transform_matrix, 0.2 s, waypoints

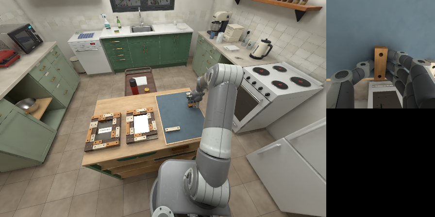R 706 -94 40, 12 3 -99, 96 27 12, 26, tips 0 -27 177, 30 22 179, 0 22 179, -30 22 178. Base. Camera 16 160 814, 63 3 -78, 4 -100 0
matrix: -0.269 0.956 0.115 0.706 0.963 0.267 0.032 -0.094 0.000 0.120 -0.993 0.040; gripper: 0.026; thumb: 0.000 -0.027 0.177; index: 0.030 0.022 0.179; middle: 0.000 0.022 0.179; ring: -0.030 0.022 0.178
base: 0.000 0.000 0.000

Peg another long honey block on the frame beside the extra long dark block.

matrix: -0.277 0.954 0.113 0.705 0.961 0.276 0.030 -0.094 -0.003 0.117 -0.993 0.041; gripper: 0.010; thumb: 0.000 -0.016 0.174; index: 0.030 0.020 0.178; middle: 0.000 0.017 0.178; ring: -0.030 0.019 0.177
base: 0.000 0.000 0.001
